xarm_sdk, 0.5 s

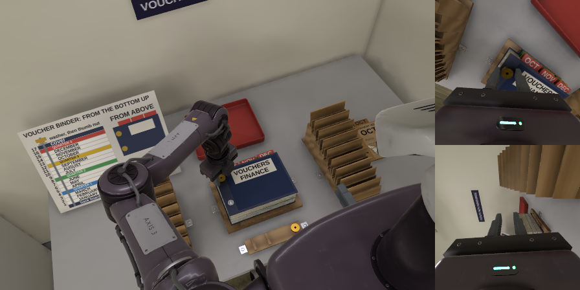R 345 -200 138, 100 0 0, 0 -6 -100, 25. L 527 91 110, 1 0 -100, 49 -87 0, 33. Base. Camera 6 198 1034, 56 -12 -82, -33 -94 -9
right.set_servo_cartesian([344.7, -200.3, 137.6, -90.0, -3.4, -89.7])
right.set_gripper_position(194)
left.set_servo_cartesian([527.0, 91.4, 109.6, 179.9, -0.4, 29.7])
left.set_gripper_position(257)
base.move(0.0, 0.0, 0.0)

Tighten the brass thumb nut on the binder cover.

right.set_servo_cartesian([344.9, -200.3, 137.4, -89.9, -3.4, -89.7])
left.set_servo_cartesian([527.1, 91.3, 108.9, 179.6, -0.2, 96.1])
base.move(0.1, -0.1, 0.0)
